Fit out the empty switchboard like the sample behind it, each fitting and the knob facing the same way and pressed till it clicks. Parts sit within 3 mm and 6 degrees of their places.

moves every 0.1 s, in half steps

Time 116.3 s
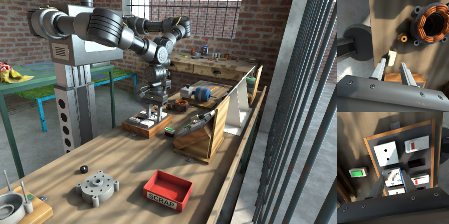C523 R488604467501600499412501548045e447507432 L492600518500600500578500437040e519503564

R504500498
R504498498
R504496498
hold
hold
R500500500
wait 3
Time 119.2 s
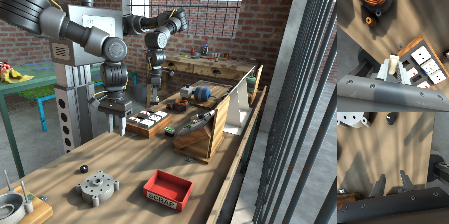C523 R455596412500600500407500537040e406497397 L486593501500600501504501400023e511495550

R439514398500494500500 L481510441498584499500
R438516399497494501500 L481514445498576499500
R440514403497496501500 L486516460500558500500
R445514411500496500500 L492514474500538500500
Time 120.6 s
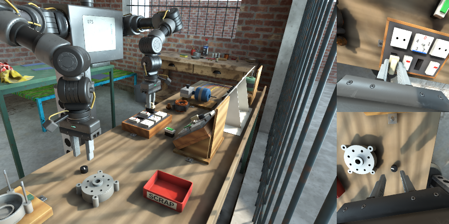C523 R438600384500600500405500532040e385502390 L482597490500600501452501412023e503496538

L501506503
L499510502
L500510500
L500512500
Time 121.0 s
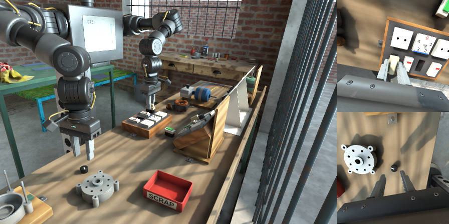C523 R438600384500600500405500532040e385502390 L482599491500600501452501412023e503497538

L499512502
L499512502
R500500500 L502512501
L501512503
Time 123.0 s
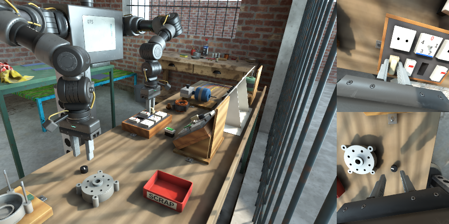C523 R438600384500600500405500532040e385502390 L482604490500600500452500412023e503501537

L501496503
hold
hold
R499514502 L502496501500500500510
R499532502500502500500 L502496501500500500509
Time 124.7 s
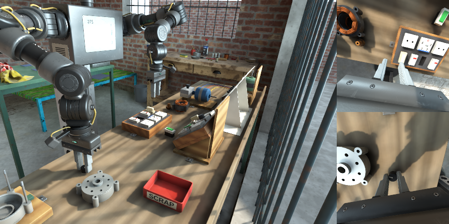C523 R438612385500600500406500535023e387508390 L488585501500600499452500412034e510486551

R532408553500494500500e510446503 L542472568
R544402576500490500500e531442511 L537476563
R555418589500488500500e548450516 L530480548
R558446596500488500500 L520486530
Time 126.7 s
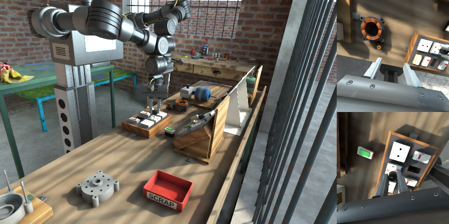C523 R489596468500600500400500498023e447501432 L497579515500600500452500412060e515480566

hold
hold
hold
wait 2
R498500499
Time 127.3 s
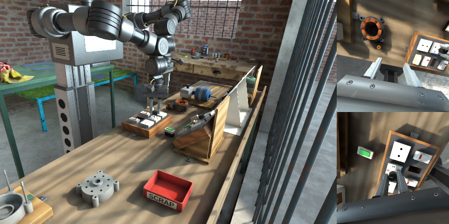C523 R489596468500600500400500498023e447501432 L497578515500600500452500412060e515480566

R498504499500498500500
R498508499
R498510499
R498510499
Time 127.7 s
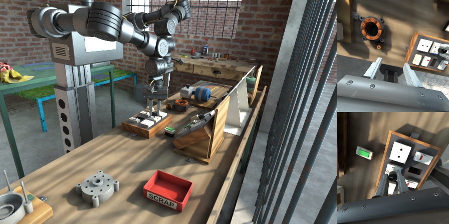C523 R489598468500600500400500497023e447502432 L497578515500600500452500412060e515480566

R498512499
R500512500
R500514500
R500512500
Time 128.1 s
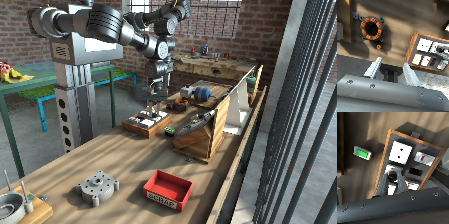C523 R488600468500600500400500497023e447504432 L497578515500600500452500412060e515480566

R500512500
R500514500
R500520500
R500524500
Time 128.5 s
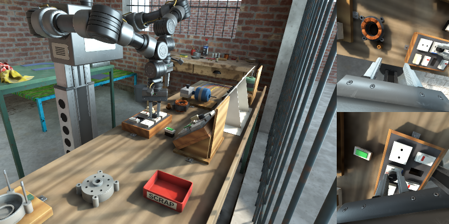C523 R488600468501600499400501497023e447504432 L497578515500600499452500412060e515480566

R500530500
R504502498
R501500498
hold
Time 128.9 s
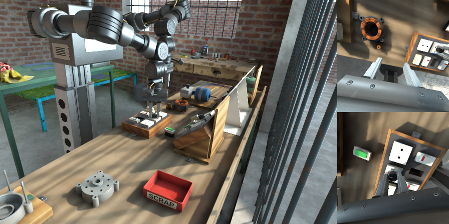C523 R488600468500600500400500497023e447504432 L497579515500600500452500412060e515480566

hold
hold
hold
R500498500
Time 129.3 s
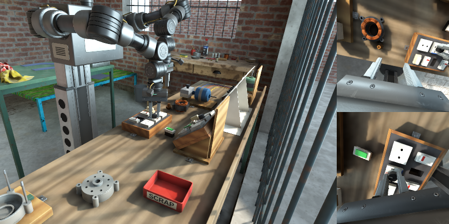C523 R488600468501600500400501497023e447504432 L497578515500600500452500412060e515480566

R500494500
hold
hold
hold
R499498502
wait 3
R500500500500500500500
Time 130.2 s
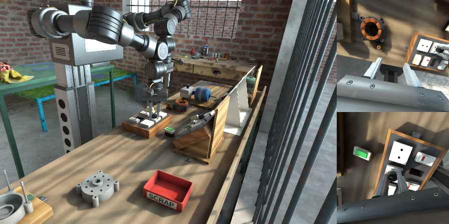C523 R488600468501600500400501497023e447504432 L497578515500600500452500412060e515480566

hold
hold
hold
R500500500500500500510
hold
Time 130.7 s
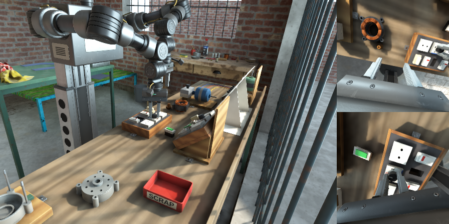C523 R488600468501600500400501497027e447504432 L497578515500600500452500412060e515480566

hold
hold
R498494499500498500500
R502472489501490503500
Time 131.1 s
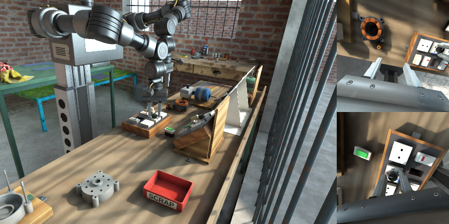C523 R488600468501600500400501496033e447504431 L497578515500600500452500412060e515480566

R507454476501478503500
R517462459500458500500
R526484448500440500500
R541500441500428500500
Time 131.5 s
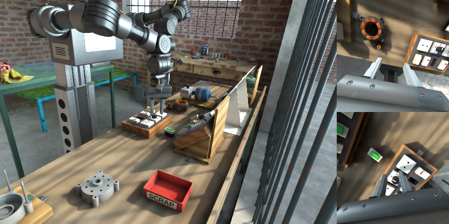C523 R492594459500600500407500463033e445498430 L497578515500600500452500412060e515480566

R554510446500426500508
R561516459498428499500
R559518474498434499500
R546518485498450499500
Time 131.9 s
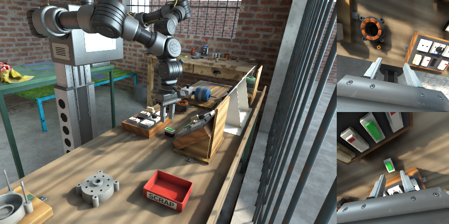C523 R504597451500600500435500424041e450499436 L497578515500600500452500412060e515480566

R530516492500468500500
R512516495500486500500
R503514499
R500510500
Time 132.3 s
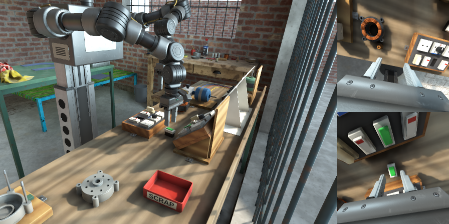C523 R507600450500600500442500418041e452502441 L497578515500600500452500412060e515480566

hold
hold
R499502502
R500510500
R500520500
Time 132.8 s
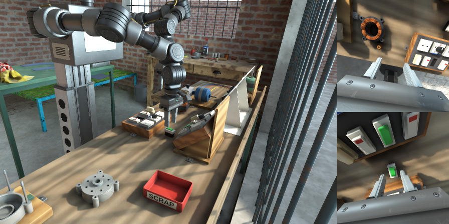C523 R507601450500600500442500418041e452503441 L497578515500600500452500412060e515480566

R502528501
R502532501
R502530501
R500526500
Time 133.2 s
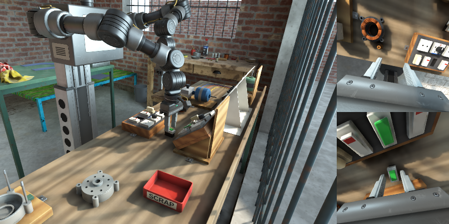C523 R507607450500600500442500418041e453507442 L497578515500600500452500412060e515480566

R501516498
hold
hold
R499500502501500498472
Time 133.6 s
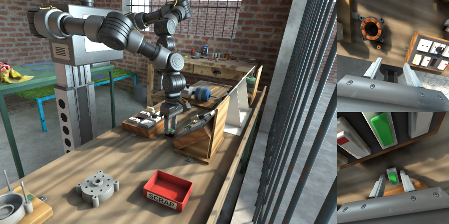C523 R507609450500600500442500418041e453509443 L497578515500600500452500412060e515480566

hold
R498498499500500500500
hold
R500494500
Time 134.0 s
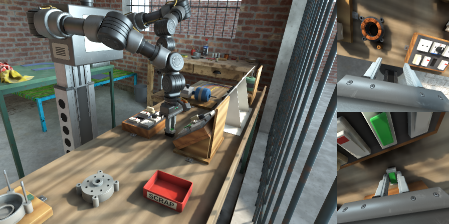C523 R507609450500600500442500418023e453509442 L497578515500600500452500412060e515480566

R499470502
R493442505
R477420512500498500500
R455414525500496500500
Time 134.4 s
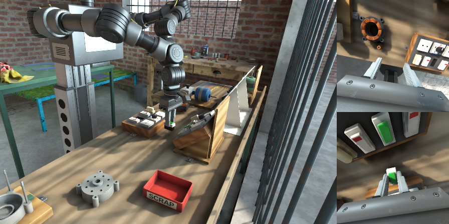C523 R505599451500600500443500418023e451501439 L497579515500600500452500412060e515480566

R438416536500494500500
R427428543502494501500
R420450546502492501500
R420472546501492503500
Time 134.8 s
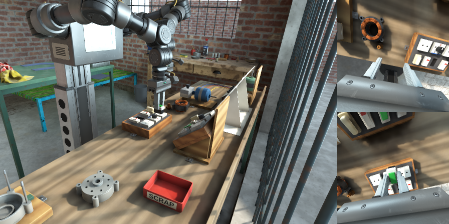C523 R491585460501600500446500416023e444488430 L497578515500600500452500412060e515480566

R417494547501492503500
R420510546501494503500
R430528541500494500500
R447542532500496500500
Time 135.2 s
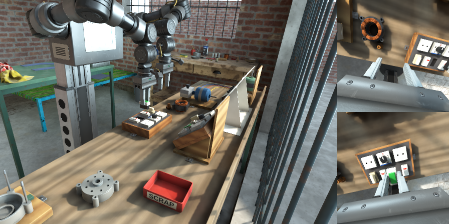C523 R476586468501600500451500413023e441488427 L497578515500600500452500412060e515480566

R467558520
R485564510502498501500
R495546504
R500520500
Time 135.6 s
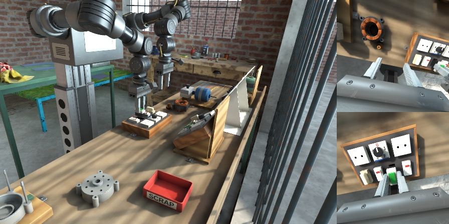C523 R471597471500600500452500412023e443497426 L497579515500600500452500412060e515480566

hold
hold
hold
hold
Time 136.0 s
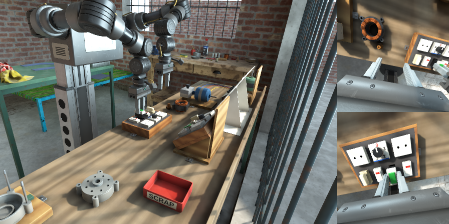C523 R471597471500600500452500412023e443498426 L497578515500600500452500412060e515480566

hold
R500500500
R498502499
R498506499
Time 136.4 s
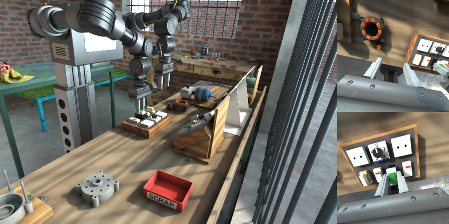C523 R471598471500600500452500412023e443498426 L497578515500600500452500412060e515480566

R500510500
R500512500
R500512500
R500512500
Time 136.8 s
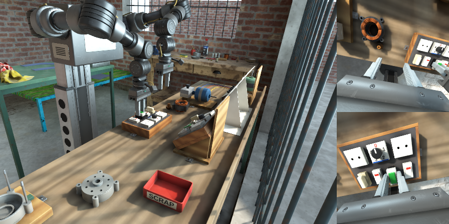C523 R471600471500600500452500412023e443500426 L497578515500600500452500412060e515480566

R500512500
R500512500
R500512500
R500516500
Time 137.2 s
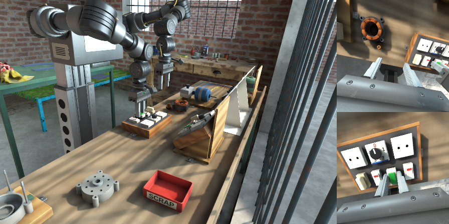C523 R471602471500600500452500412023e443501427 L497578515500600500452500412060e515480566

R500516500
R500516500
R500518500
R500522500
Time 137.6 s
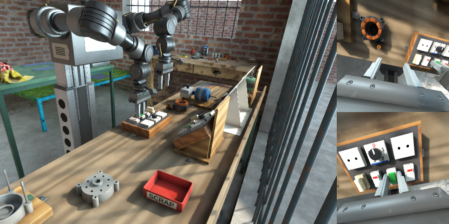C523 R471603471501600500452500412023e444502427 L497578515500600499452500412060e515480566

R500524500
R498528499
R500526500
R500530500e505516507
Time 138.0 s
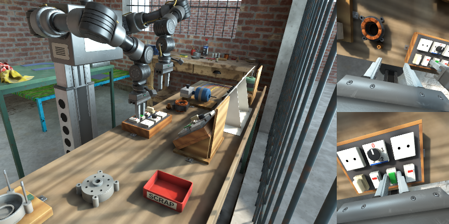C523 R471604471501600500452501412023e444503427 L497578515500600499452500412060e515480566

R500534500499500502500
R501502498
hold
hold
